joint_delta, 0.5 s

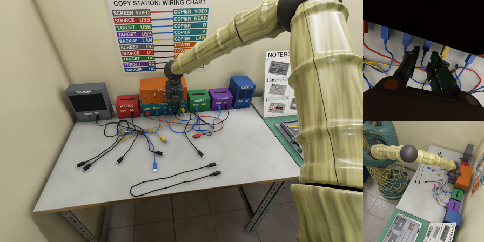R joints 126 25 30 92 -56 -50 49, 843 -227 864, 10 -2 -99, -18 -98 0, 28. Torso joints 554. Base. Head -18 40. Camera 131 -27 1412, 73 -24 -64, -31 -95 0

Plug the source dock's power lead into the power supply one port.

R546518529559495475418524 B500500500
